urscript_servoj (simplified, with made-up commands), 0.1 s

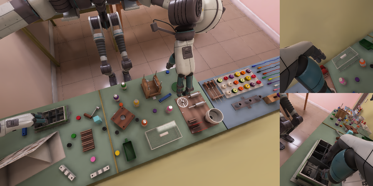R joints 114 72 -88 81 128 -85 -87, 656 -495 50, -13 3 -99, -7 100 4, 15, tips 21 41 153, 30 75 155, 6 76 155. L joints 110 55 -51 118 63 -97 52, 723 238 300, 0 0 -100, -100 0 0, 119, tips 22 14 152, 30 -130 154, 6 -130 154. Torso joints 292. Base. Camera 957 13 767, -41 12 -91, 27 96 0
right: servoj([1.9957, 1.2490, -1.5388, 1.4185, 2.2285, -1.4820, -1.5210])
right: rq_move(224)
right: set_thumb([0.021, 0.041, 0.153])
right: set_index([0.030, 0.075, 0.155])
right: set_middle([0.006, 0.076, 0.155])
left: servoj([1.9279, 0.9521, -0.8840, 2.0618, 1.0945, -1.6919, 0.9031])
left: rq_move(0)
left: set_thumb([0.022, 0.014, 0.152])
left: set_index([0.030, -0.130, 0.154])
left: set_middle([0.006, -0.130, 0.154])
set_torso([0.292])
set_base([0.000, 0.000, 0.0000])

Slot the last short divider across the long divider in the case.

right: servoj([2.0172, 1.2235, -1.5455, 1.3988, 2.2008, -1.5325, -1.4450])
right: set_middle([0.006, 0.075, 0.155])
left: servoj([1.9284, 0.9520, -0.8837, 2.0631, 1.0950, -1.6925, 0.9042])
set_base([0.000, 0.000, -0.0002])
